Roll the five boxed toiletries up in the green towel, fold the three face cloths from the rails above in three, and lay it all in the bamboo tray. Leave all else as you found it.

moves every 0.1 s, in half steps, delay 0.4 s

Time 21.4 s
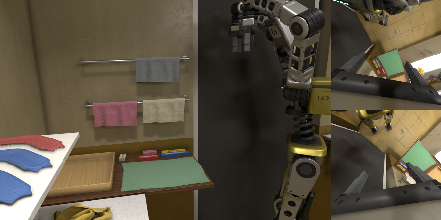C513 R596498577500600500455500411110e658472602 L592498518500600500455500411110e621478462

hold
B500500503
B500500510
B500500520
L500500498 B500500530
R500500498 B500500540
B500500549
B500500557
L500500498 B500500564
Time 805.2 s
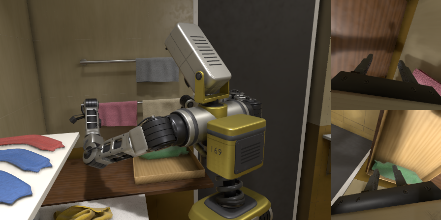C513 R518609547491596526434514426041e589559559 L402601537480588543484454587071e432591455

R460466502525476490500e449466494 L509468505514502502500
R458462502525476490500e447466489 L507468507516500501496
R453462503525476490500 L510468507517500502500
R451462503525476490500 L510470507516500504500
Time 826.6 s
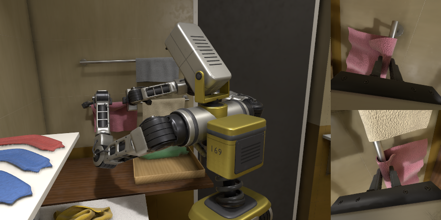C513 R446563569468533589506594467021e534536534 L412564563475534591494406534020e439595462

R499502499497498500496 L499500501499498501490
R499500499497498500510 L499500501499498501506
R499500499499500499507 L499498501500500500500
R497496500 L499494501
hold
R503496503 L503498503
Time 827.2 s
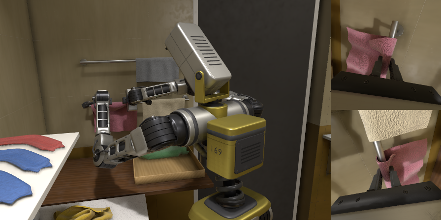C513 R446563569467534588506594466020e534536535 L412564563474534590494406534019e439594462

R503500506 L500500506
R500502508 L499500507
R496504507 L499502507
R496504507 L499502507
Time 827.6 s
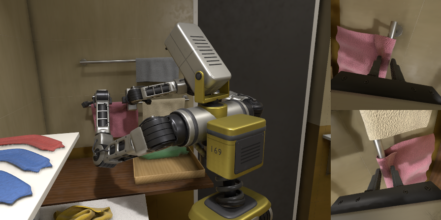C513 R445563569467534588506594466027e534536534 L412563563474534590494406534026e439594463

hold
R501502501500500500497 L500500503500500500497
R501504499 L500504500
R500508497500500500497 L501506499501500501497
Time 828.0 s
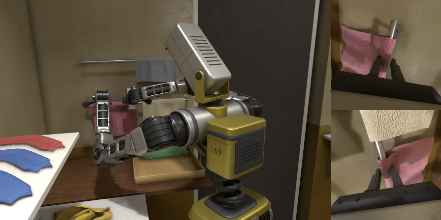C513 R445563570468534588506594466027e534537535 L412564564474534590494406534027e439594463

R500508497
R500508497500500500505 L500506500500500500505
R500510497 L499508499
R500508497500500500497 L500510497
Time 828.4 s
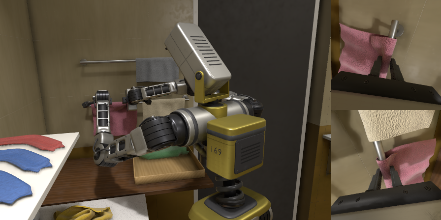C513 R445564570468534588506594466024e534537535 L412564564474535590494406534024e439594463

hold
hold
R500508494 L500504497
R501506490 L501502493
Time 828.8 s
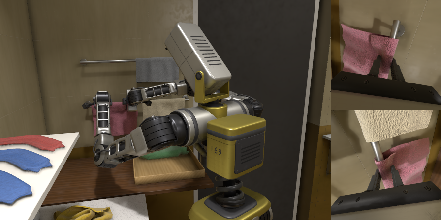C513 R445565570468534588506594466028e533538535 L412565564474534590495406534027e439595462

R501504487 L501502490
R501504487 L498502490
L498502493
R498506493497498500497 L497504497499500499497
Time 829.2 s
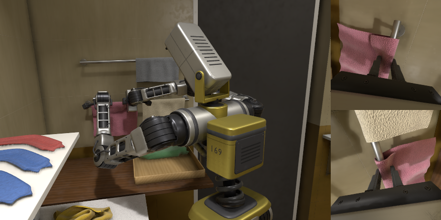C513 R445564570468533589505594467026e533537535 L412565564474534591495406533027e439595462

R498504496 L497500500
R498502496499500499497 L499500501499500499497
R497502497499500499500 L499500501
R497502497499500499497 L497500500499500501497
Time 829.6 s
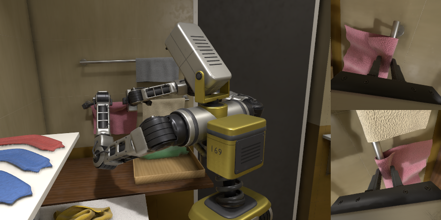C513 R446564569468533589505594467026e533537535 L413564562474533591495406533027e439595461

hold
R500504497499498499497 L499502499499500499497
hold
hold
